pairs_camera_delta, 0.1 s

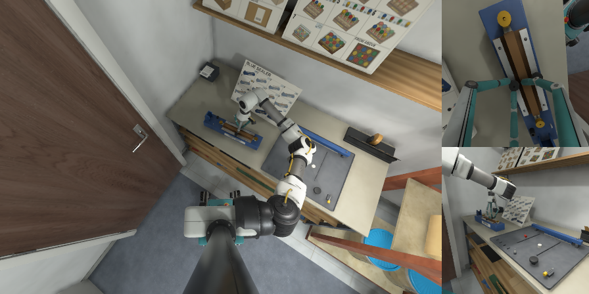R 130 -134 1146, -3 36 93, -98 19 -10, 28, tips 0 -20 199, 16 13 199, -20 7 198. Base. Camera 1104, 0 -36 -93

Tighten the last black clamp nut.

position x=+1 y=-1 z=+1 rotation rx=-0.2 ry=-12.7 rz=-32.6 grip=+1 thumb thumb_x=+0 thumb_y=+0 thumb_z=+0 index index_x=+2 index_y=-1 index_z=+1 middle middle_x=+0 middle_y=+0 middle_z=+0 | base forward=+0 left=+0 turn_left=+0.0
